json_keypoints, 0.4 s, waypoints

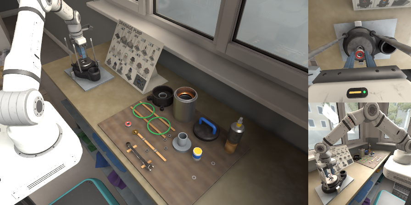R 489 493 131, 1 1 -100, 0 -100 -1, 31. Base. Camera 45 -650 809, 49 55 -68, 74 -67 -1
{"arm": {"points": [488.1, 492.8, 250.7, 488.7, 518.9, 130.8, 488.9, 468.1, 130.6]}, "base": [0.0, 0.0, 0.000]}

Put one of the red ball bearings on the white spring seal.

{"arm": {"points": [487.9, 492.0, 235.5, 488.7, 514.0, 115.7, 488.9, 471.9, 115.3]}, "base": [-0.1, 0.0, 0.000]}
